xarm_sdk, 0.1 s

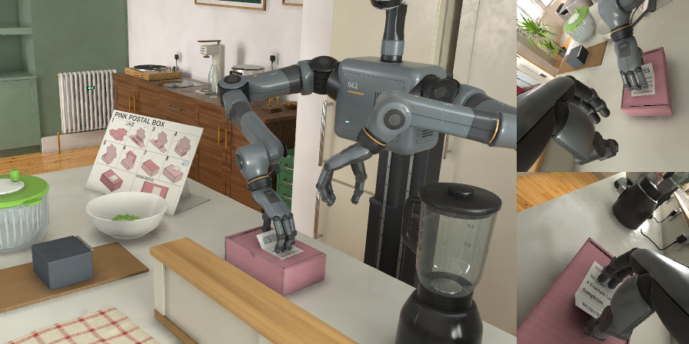R 501 17 1007, 1 -4 -100, 4 100 -4, 60, tips 17 10 124, 27 86 125, 6 88 125, -16 89 121. L 507 229 1190, -4 7 -100, -54 84 8, 35, tips 17 -21 124, 26 -73 125, 6 -73 125, -15 -73 121. Base. Camera 1498 1009 1644, -65 -70 -31, -74 67 4
right.set_servo_cartesian([500.8, 17.0, 1007.4, -177.6, 0.5, 177.7])
right.set_gripper_position(535)
right.move_thumb(16.7, 9.8, 124.1)
right.move_index(27.1, 85.8, 125.0)
right.move_middle(5.6, 87.5, 124.7)
right.move_ring(-16.4, 89.3, 121.3)
left.set_servo_cartesian([507.3, 229.5, 1190.3, 175.4, 0.3, -147.2])
left.set_gripper_position(310)
left.move_thumb(16.7, -21.4, 123.7)
left.move_index(25.9, -72.7, 125.2)
left.move_middle(5.6, -73.0, 124.9)
left.move_ring(-14.9, -72.5, 121.4)
base.move(0.0, 0.0, 0.0)

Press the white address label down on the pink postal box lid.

right.set_servo_cartesian([500.4, 11.7, 1003.3, -177.0, 0.4, 177.7])
right.set_gripper_position(850)
right.move_thumb(16.7, -11.7, 122.1)
right.move_index(29.1, 105.0, 123.6)
right.move_middle(5.6, 105.5, 124.8)
right.move_ring(-17.2, 102.9, 121.2)
left.set_servo_cartesian([508.1, 229.6, 1189.9, 175.4, 0.3, -147.2])
left.set_gripper_position(313)
left.move_thumb(16.8, -21.4, 123.7)
left.move_index(26.0, -73.3, 125.2)
left.move_middle(5.6, -73.5, 124.6)
left.move_ring(-14.7, -72.6, 121.4)
